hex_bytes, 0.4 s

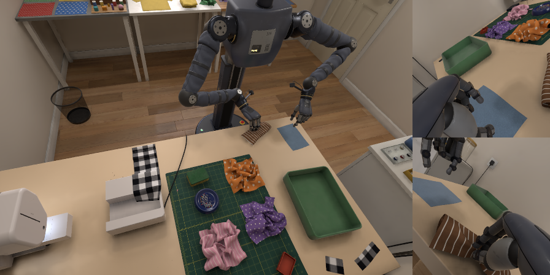R 358 901 738, 30 88 -37, 55 -47 -69, 0, tips 14 40 125, 22 53 126, 4 53 126, -12 47 122, -28 48 109. L 565 849 752, -20 96 -17, 2 18 98, 25, tips 15 -19 124, 15 -75 125, 6 -43 74, -10 -40 66, -22 -39 60. Base. Camera 1677, 6 81 58, 100 -8 0

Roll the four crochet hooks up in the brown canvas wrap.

8058157EB800800800FFF8008008008008008007FE7F37FD800800800800800800800800800800800800BD7800800800800800800800800800800800800800800800800800800
